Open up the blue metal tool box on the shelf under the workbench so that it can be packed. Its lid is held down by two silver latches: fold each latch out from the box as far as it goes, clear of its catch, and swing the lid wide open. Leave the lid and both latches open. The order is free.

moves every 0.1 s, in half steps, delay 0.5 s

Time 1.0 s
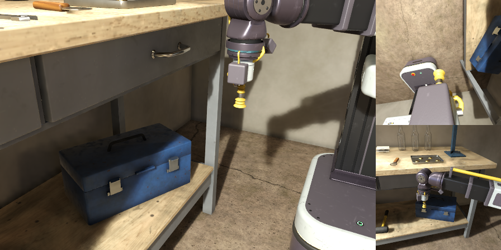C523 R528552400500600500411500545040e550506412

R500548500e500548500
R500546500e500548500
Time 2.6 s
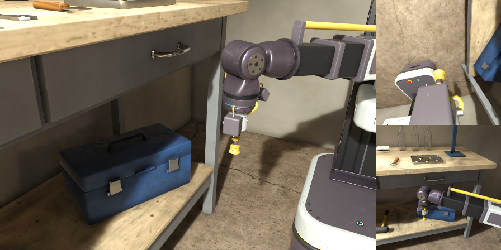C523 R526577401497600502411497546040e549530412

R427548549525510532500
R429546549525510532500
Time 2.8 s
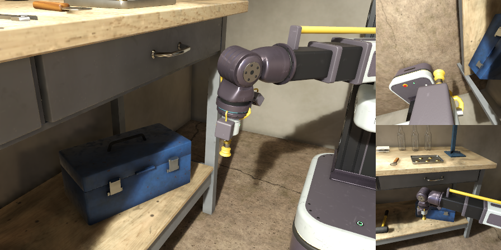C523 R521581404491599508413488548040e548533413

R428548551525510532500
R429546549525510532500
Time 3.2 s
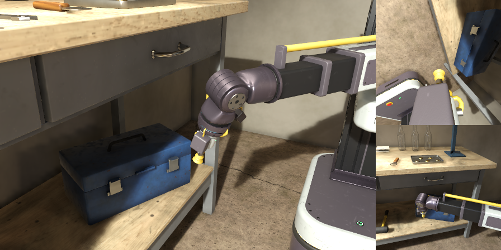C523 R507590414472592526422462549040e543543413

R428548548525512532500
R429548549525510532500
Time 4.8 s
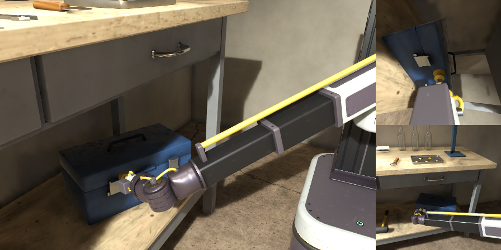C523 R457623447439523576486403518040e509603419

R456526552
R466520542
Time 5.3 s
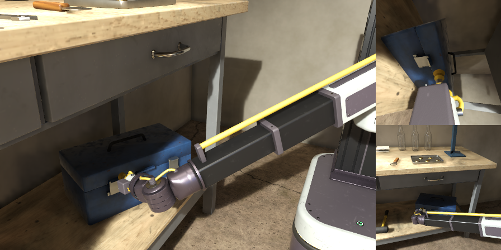C523 R456624449439523576486403518040e507604420

R504514496
R509514487496500496500
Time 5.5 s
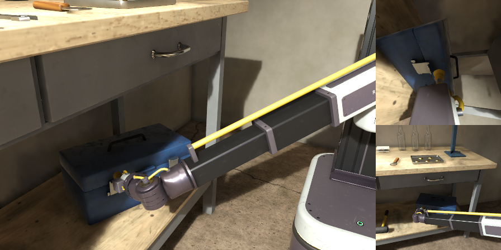C523 R451626454439523576486403518040e503606425

R514514483490500493500
R516520480485500489500
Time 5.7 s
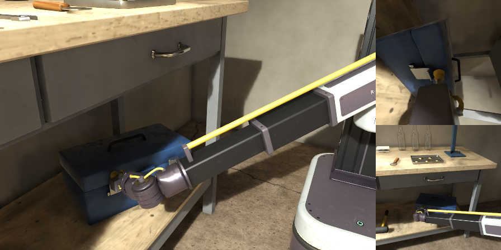C523 R449628457439523576486403518040e500608428

R516524480484500488500
R514530483482500484500
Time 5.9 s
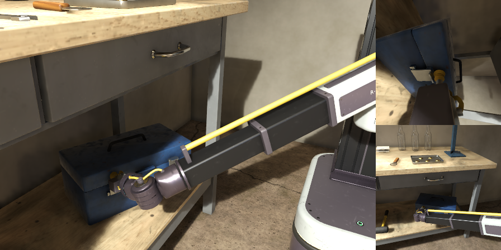C523 R448629458439523576486403518040e500609428

R512538484480500484500
R509544487478500482500
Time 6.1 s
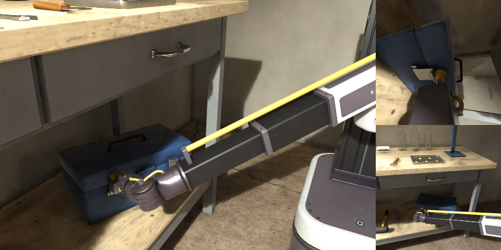C523 R449630457439523576485403518040e501610428

R507548490477500481500
R504550493478500482500
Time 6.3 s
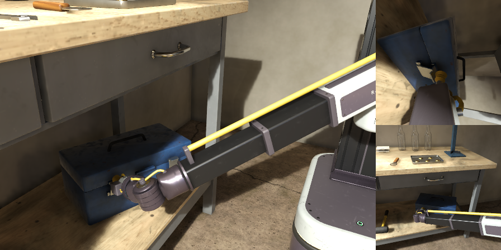C523 R451631455440529575482404523040e502609426

R507548493483500486500
R514536488
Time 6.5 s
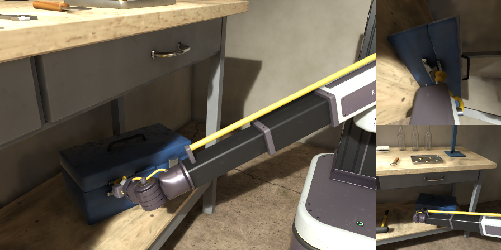C523 R452634453441536573478407528040e502608426

R524522486
R540508499503500503500
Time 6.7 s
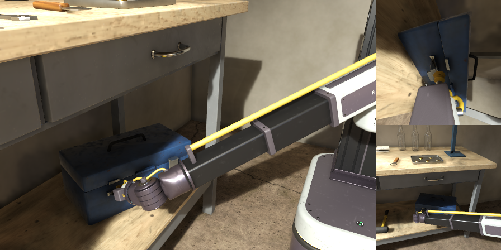C523 R453638452444544570473410534040e503608425

R553490519510500507500
R568474544516500512500
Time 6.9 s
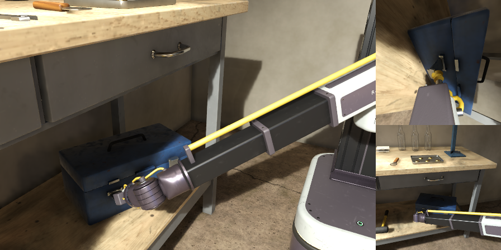C523 R454643451447553566467415541040e502608426

R574460561517500514500
R577452572516500512500
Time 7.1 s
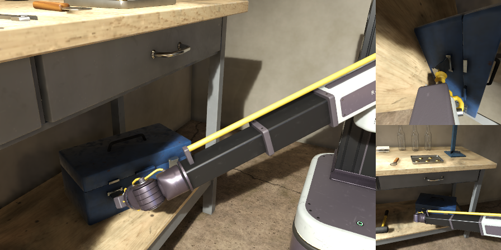C523 R455646451448556564465417544040e502609427

R575450575515500511500
R572450578513500512500
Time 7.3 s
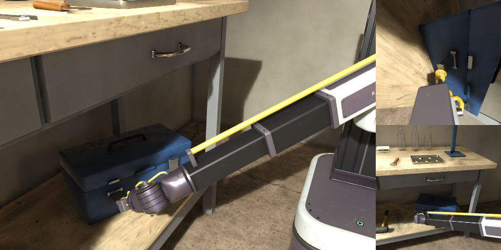C523 R458647450448556565465417544040e505610426

R572452581513502512500
R571454583515502511500
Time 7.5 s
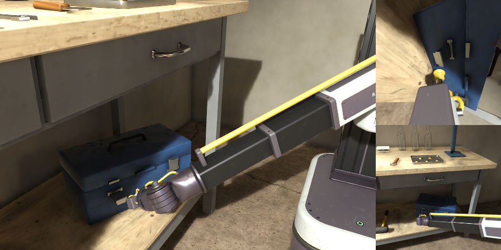C523 R464645453446551567468414539040e512611428

R566458581515500511500
R555468570515500511500
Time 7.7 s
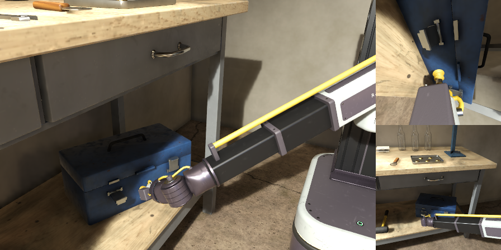C523 R472640460444545570472411535040e520609434

R541480552513500509500
R522490529
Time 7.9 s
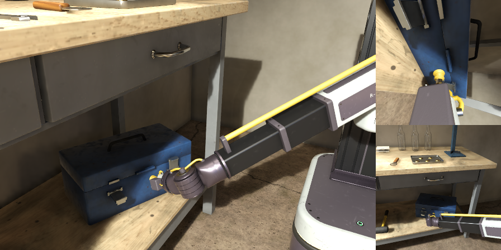C523 R479636468442539572475408531040e528606440

R510496515504500504500
R503500506
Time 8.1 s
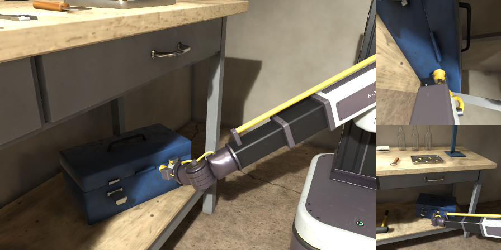C523 R486631476441534574479406527040e536604446

hold
R501500501
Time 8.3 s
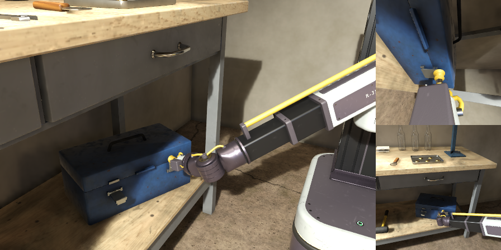C523 R492627484440528575483404522040e543603452

hold
hold
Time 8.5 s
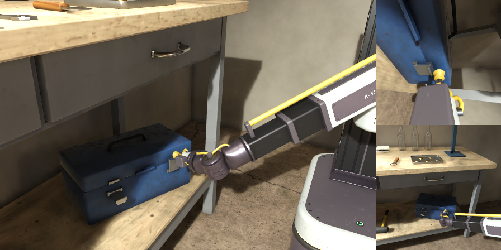C523 R494626487439524576485403518040e546603455

hold
R489506512
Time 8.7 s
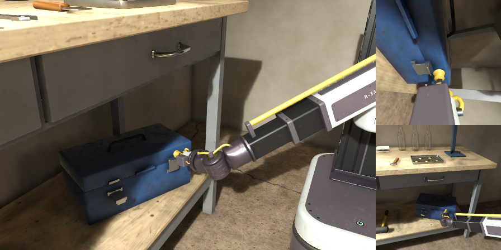C523 R495626488439523576486403518040e546604456

R481514523
R480518525
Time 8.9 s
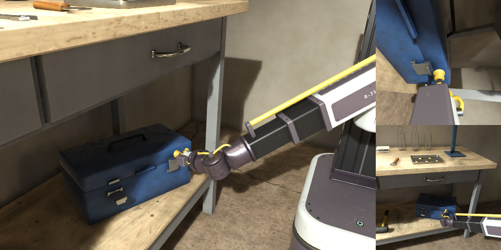C523 R495626488439523576486403518040e546604456

R489518515
R499514504
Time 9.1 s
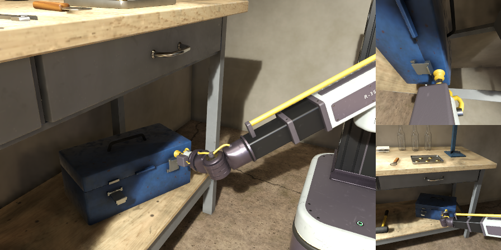C523 R495626488439523576486403518040e546604456

R504512496
R509512487496502496500
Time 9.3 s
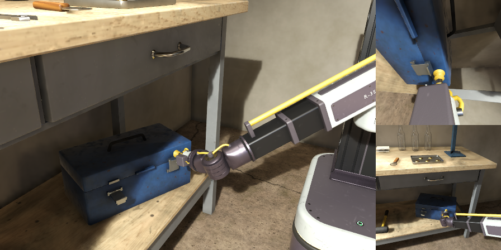C523 R494627489439523576486403518040e546604456

R512512484491502492500
R515518481485500489500
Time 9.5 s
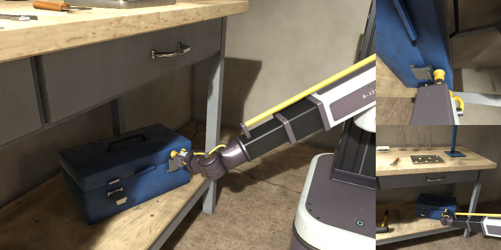C523 R492629492439523576486403518040e543606459

R515520481484500488500
R514528483481500485500
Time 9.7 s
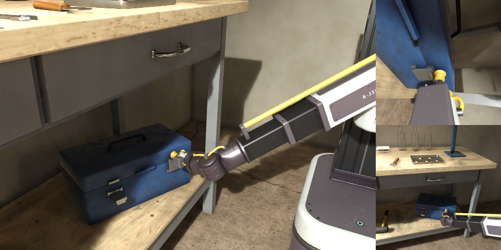C523 R492630492439523576486403518040e543607459

R511536483480500484500
R509544487478500482500
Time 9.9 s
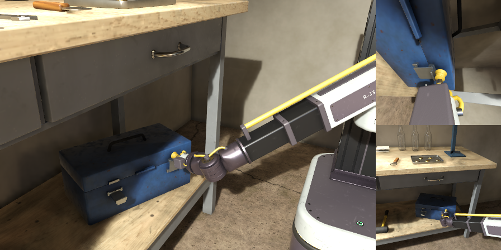C523 R493630491440525576485403519040e543607458

R507548490477500481500
R507550493480500484500
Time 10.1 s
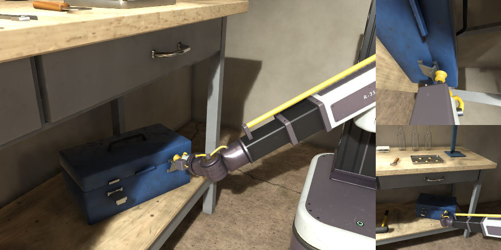C523 R494632489441530575481405524040e544606457

R505546491483500486500
R508534486
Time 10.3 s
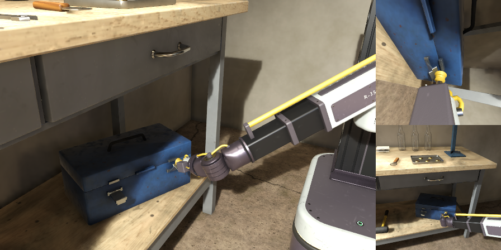C523 R496635487443538573476408530040e545605456

R508520474
R495506465503500503500
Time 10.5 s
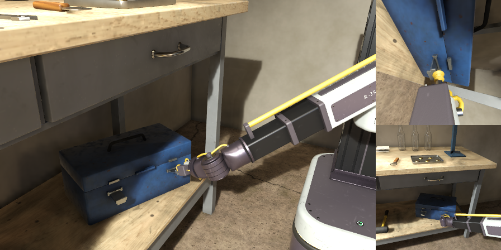C523 R497639486445547569471412536040e545605456

R476496458506500505500
R451482459509500508500
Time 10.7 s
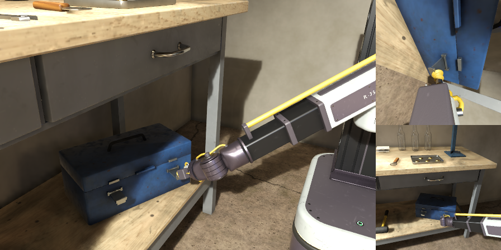C523 R497644485448554566466416542040e544606457

R432472461512500508500
R420468469513500509500
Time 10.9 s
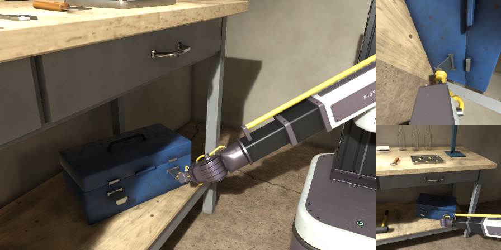C523 R498647484449557565464418545040e544607457

R417472474513500509500
R429480480509500508500
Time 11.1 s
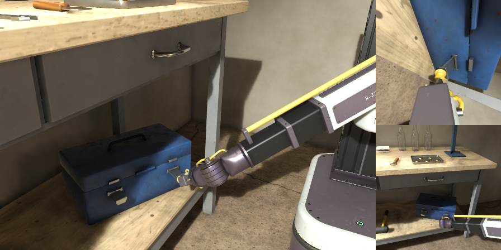C523 R497647480449556565465417544040e544608454

R446488485507500507500
R469496490
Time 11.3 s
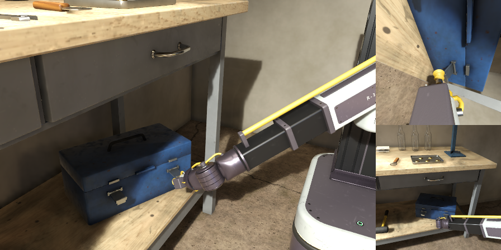C523 R492645476447552567468415541040e541609450

R486498495
R496500499
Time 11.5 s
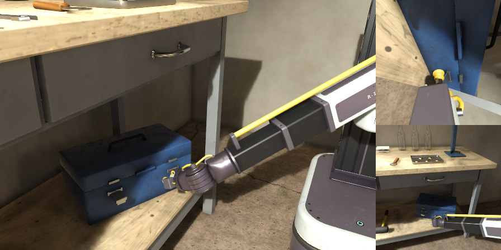C523 R484642473446548569470412537040e534608446

hold
hold
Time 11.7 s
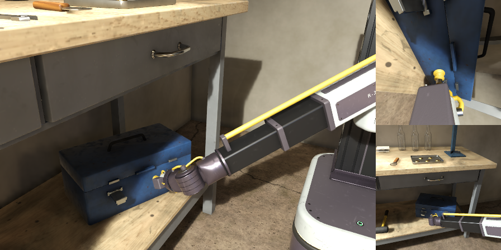C523 R477640471445544571473410535040e527608443

R489498515
R477496528
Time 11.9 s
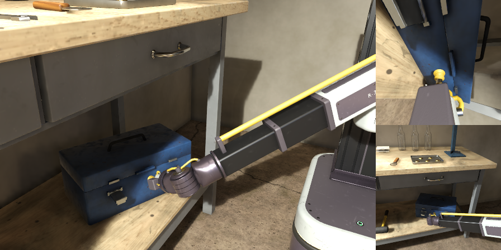C523 R475640470444543571474410534040e524609442

R473494532
R481490523
R491480513501500501500
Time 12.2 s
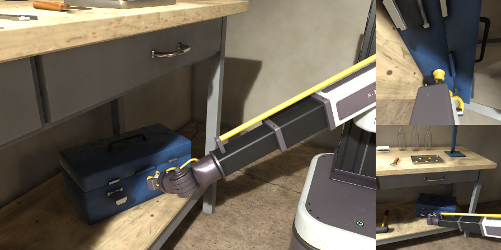C523 R474640470444543571474410534040e523609441

R497470506
R497458503507500504500
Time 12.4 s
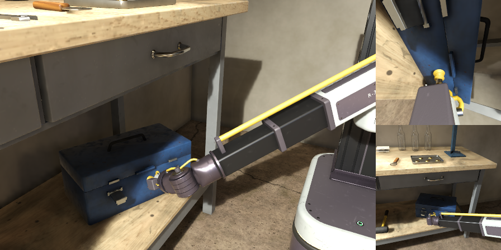C523 R474640471444543571474410534040e523609442

R497450506512500508500
R493440507516500512500
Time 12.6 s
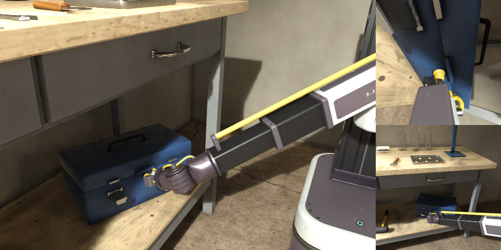C523 R471639474444543571474410534040e520608445

R491430513519500515500
R485420519520500516500
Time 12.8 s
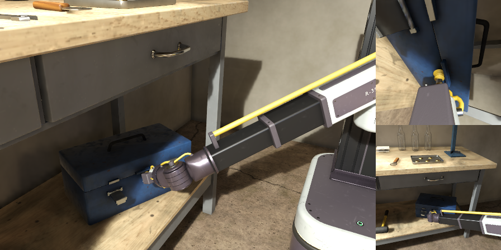C523 R470638475444543571474410534040e519607446

R482416525523500519500
R476410532525500520500
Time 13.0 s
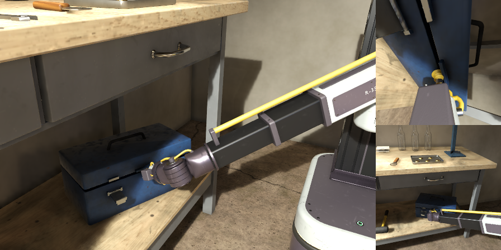C523 R470634476444541572475409532040e519605446

R469410539528500520500
R461412548528500520500
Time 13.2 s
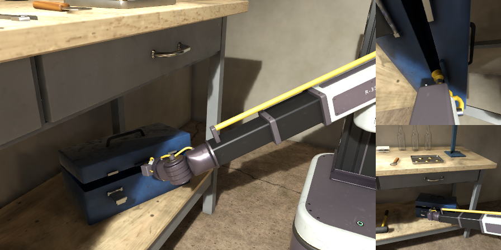C523 R469629476442535574478406527040e520602446

R457418555526500522500
R454426558525498520500
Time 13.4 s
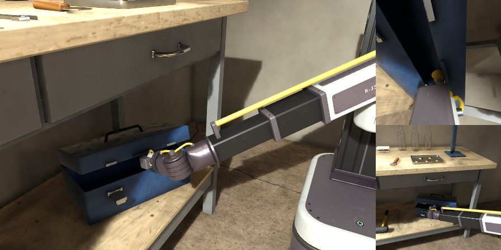C523 R468621478440527576483404521040e519599447

R454436561523500519500
R454446558523500516500
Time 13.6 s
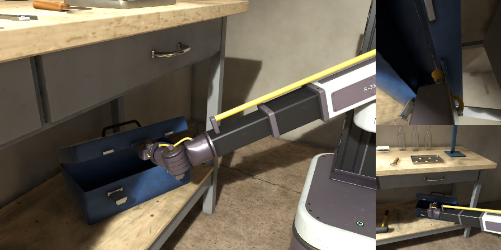C523 R466613481439516577490401513040e518596448

R457454555519500515500
R461464551513500509500
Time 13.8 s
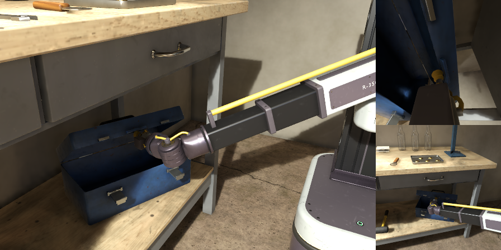C523 R462604485438505579496400504040e515594452

R465472546
R467482541
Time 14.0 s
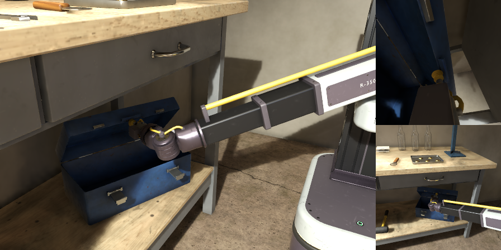C523 R457596491438494578504400495040e511592457

R470486538
R473492535
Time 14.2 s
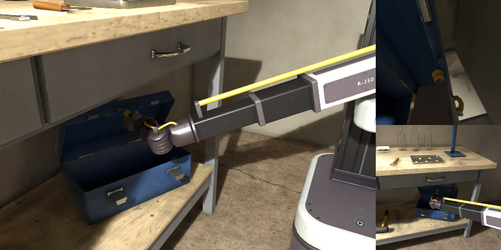C523 R453591497439484578510401488040e506591462

R477492530
R486496517
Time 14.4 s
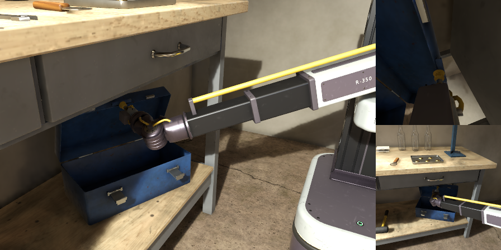C523 R449587502439478576513402483040e502590467

hold
hold
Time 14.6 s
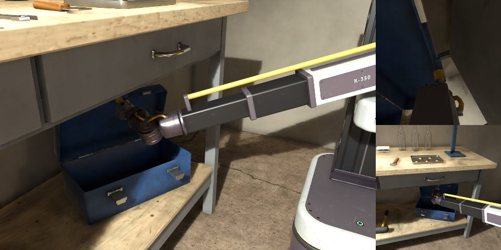C523 R445585506440477576514403482040e499589471

R500500500
hold
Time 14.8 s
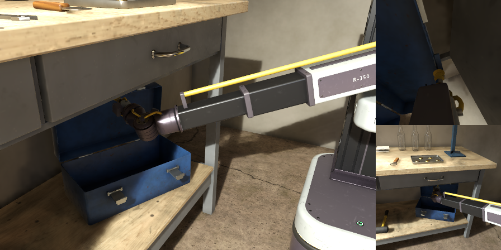C523 R443584510440477576514403482040e496588474

hold
R521498501
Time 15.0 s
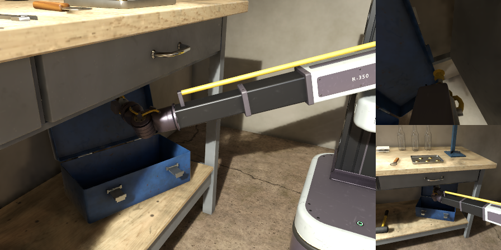C523 R441583512440477576514403482040e494588476

R548496501
R584492501
